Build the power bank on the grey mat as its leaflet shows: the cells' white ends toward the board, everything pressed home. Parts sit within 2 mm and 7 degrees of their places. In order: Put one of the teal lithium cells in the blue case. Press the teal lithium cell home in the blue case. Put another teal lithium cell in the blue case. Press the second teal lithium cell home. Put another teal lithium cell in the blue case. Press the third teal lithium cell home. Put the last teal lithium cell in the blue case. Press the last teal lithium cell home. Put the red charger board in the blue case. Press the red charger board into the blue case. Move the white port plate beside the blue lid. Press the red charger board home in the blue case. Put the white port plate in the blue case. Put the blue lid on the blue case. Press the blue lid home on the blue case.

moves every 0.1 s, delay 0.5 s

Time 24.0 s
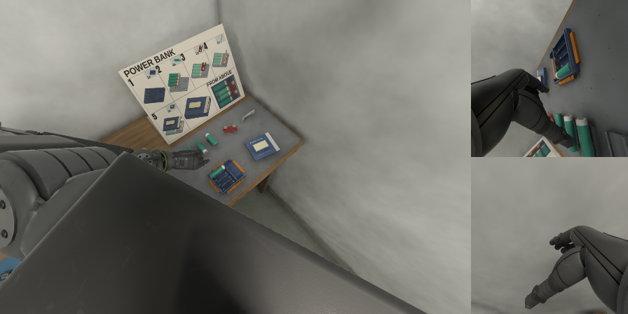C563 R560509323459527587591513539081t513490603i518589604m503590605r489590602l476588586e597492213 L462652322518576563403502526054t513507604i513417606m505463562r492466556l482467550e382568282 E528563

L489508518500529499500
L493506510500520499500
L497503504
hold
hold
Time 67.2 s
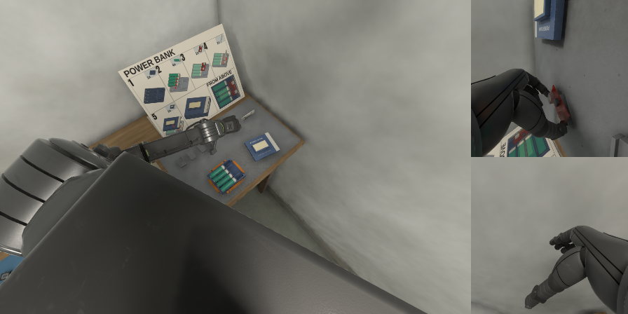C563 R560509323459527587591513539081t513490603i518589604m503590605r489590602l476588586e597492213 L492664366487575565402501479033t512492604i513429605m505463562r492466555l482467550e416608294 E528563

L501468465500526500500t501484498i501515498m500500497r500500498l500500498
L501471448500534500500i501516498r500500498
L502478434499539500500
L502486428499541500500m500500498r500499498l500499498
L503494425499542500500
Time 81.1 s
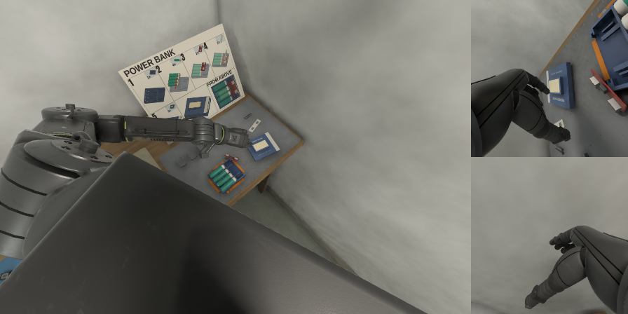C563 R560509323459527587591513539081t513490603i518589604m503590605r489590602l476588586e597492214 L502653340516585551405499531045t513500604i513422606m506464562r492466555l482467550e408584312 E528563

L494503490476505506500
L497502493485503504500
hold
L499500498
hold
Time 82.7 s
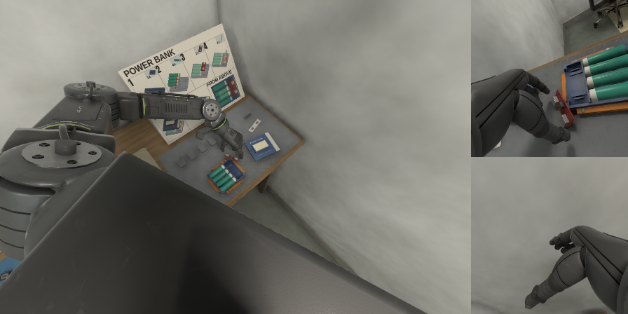C563 R560509323459527587591513539081t513490603i518589604m503590605r489590602l476588586e597492213 L495662332495599490409500540045t513500604i513422606m506464562r492466555l482467550e419584319 E528563

Lt500497500i500502500
Lt500492500i500507500
Lt500488500i500511500
Lt500490500i500510500
Lt500497500i500503500
Lt501494500i501505500m500500498r500500498l500500499
L500498499501500500500t501493500i501506500m500500497l500500498
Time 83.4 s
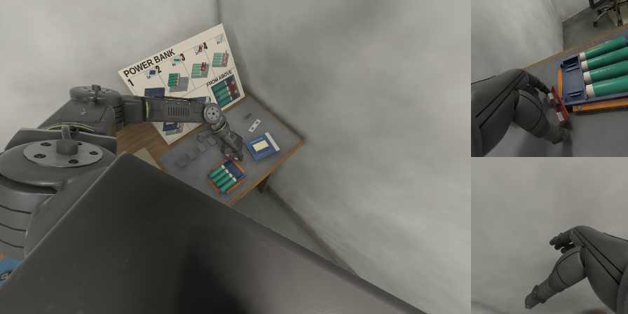C563 R560509323459527587591513539081t513490603i518589604m503590605r489590602l476588586e597492213 L495665331495599490409499540043t513499604i513423606m506464562r492466555l482467550e419585319 E528563

L500494498504501498500t501489499i501510499r500500497
L499489497508503495500t501488499i501512499m500500497l501500498
L499484496515505489500t501486498i501513498m500500497r500500498l501500498
L498480494522507485500t501485498i501515498r500500498
L498478491527510482500t501484498i501516498m500500497r500500498l500500498
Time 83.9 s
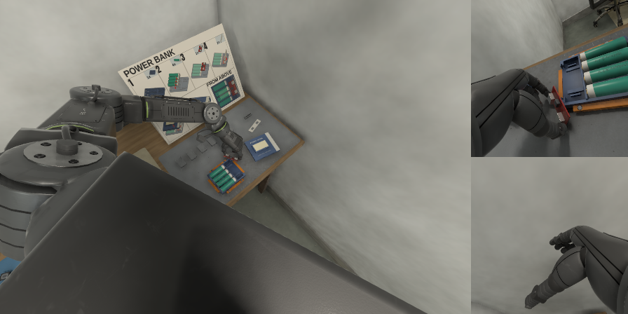C563 R560509323459527587591513539081t513490603i518589604m503590605r489590602l476588586e597492213 L495665331495599490409499540032t512491605i513430606m506463560r492466554l482467549e419585319 E528563

L498477487530511481500r500500498e468481485
L499477481531513480500
L501480475530515481500m500499498r500499498l500499498
L502492467527518482500
L503507463523521485500
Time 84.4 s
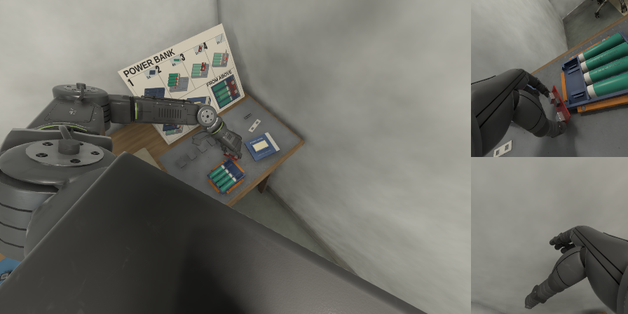C563 R560509323459527587591513539081t513490603i518589604m503590605r489590602l476588586e597492213 L495659331509599511412503547030t513490605i513431605m506463556r492466551l482467546e411581316 E528563

L503519468516520489500
L502524479510516494500m500500499r500499499l500499499e505516496
L501518489505511497500e505513497
Le503507499
L500503498
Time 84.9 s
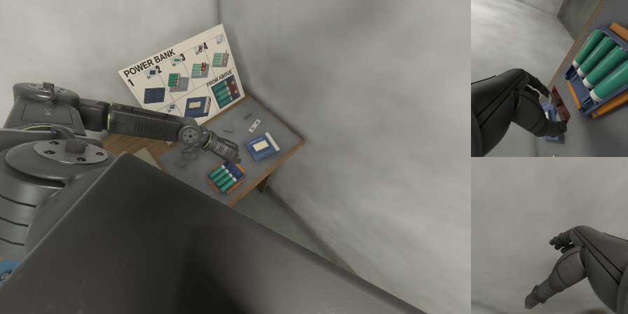C563 R560509323459527587591513539081t513490603i518589604m503590605r489590602l476588586e597492213 L496654323538582542425502566030t513490605i513431605m506462553r492466548l482466544e402576310 E528563

hold
L500500499500500500500
hold
hold
L500503499
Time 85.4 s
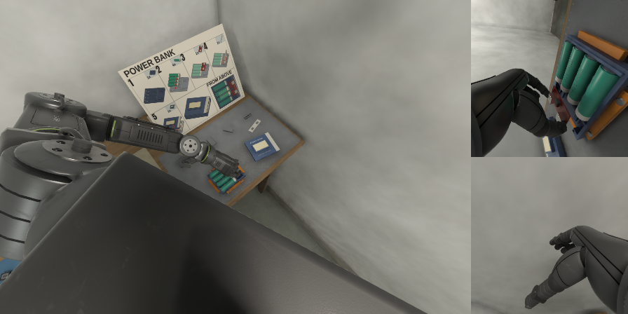C563 R560509323459527587591513539081t513490603i518589604m503590605r489590602l476588586e597492213 L496660317549576542435500576030t513490605i513431605m506462553r492465548l482465543e403580309 E528563

L500507499499500500500
L500510499499499500500
L500511499499499500500
hold
hold
L500501499
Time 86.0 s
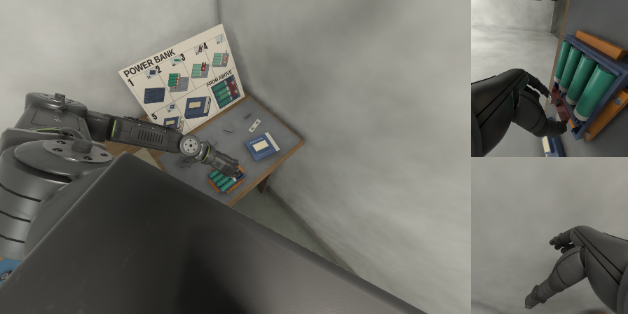C563 R560509323459527587591513539081t513490603i518589604m503590605r489590602l476588586e597492213 L497661318549576542435500576030t513490605i513431605m506462553r492465548l482465543e403581309 E528563

hold
hold
Lt500492499i500508499
Lt499500500i500501500
Lt500501500i500499500
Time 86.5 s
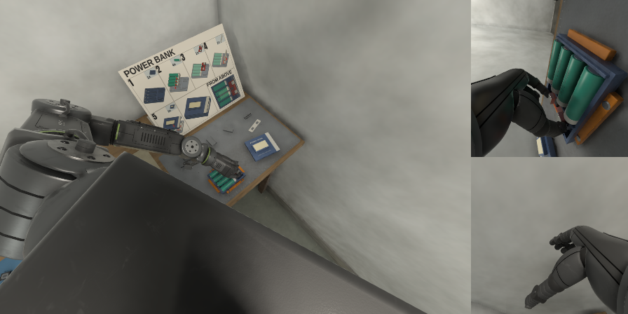C563 R560509323459527587591513539081t513490603i518589604m503590605r489590602l476588586e597492213 L497664318549577542435501576030t513490605i513431605m506462553r492465548l482465543e404584308 E528563

Lt500502500i500499500
Lt500503500i500498500
Lt500504500i500497500
Lt500508500i500494500m500501504r500501502l500500502
Lt500510500m500500505r500501505l500501503
Lt500511500i500497500m500500506l500502505
Lt500511499m500500505
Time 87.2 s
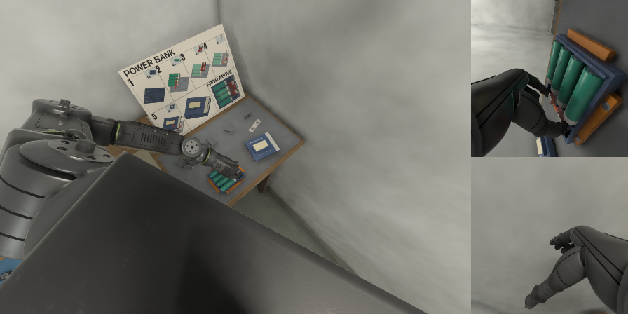C563 R560509323459527587591513539081t513490603i518589604m503590605r489590602l476588586e597492213 L497664317549577542435501576032t513491604i513430605m506462553r492465548l482465543e404584308 E528563

Lt500512499m500500504r500500502l500500503
Lt500513499m500500503l501500501
L499497500500500500500t500514499r500500502l501500501
L499491501t500515498l500500501
L500488500t500507499r500500502l500500501
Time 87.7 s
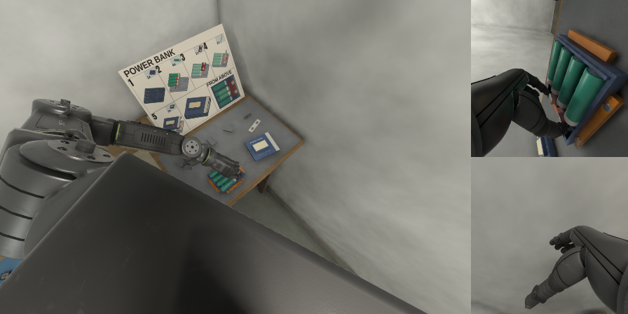C563 R560509323459527587591513539081t513490603i518589604m503590605r489590602l476588586e597492214 L497664317549577541435501576035t513492605i512425605m506463558r492466552l482467547e404584308 E528563

Ll500500501
Lt500498500
Lt500494500
Lt500494500
hold
